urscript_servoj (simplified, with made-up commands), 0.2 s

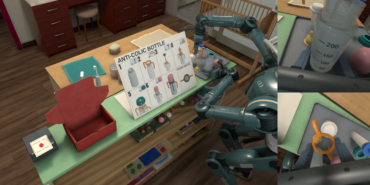R joints 122 25 -111 67 -61 96 -165, 544 -176 140, 0 0 -100, 39 -92 0, 51. L joints 63 -2 -81 111 2 -88 -110, 435 -166 28, 83 -41 -38, -44 -90 1, 52. Torso joints 245. Base. Camera 210 1079 928, 38 -62 -69, -85 -53 0
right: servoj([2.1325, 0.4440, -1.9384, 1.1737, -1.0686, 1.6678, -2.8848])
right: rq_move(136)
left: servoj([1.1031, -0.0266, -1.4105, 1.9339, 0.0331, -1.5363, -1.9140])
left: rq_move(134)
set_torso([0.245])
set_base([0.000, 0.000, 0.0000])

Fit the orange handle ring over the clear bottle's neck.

right: servoj([2.2208, 0.4968, -1.9066, 1.2896, -1.0293, 1.7229, -2.9206])
right: rq_move(141)
left: servoj([1.1012, -0.0271, -1.4119, 1.9310, 0.0359, -1.5357, -1.9136])
left: rq_move(157)
set_torso([0.246])
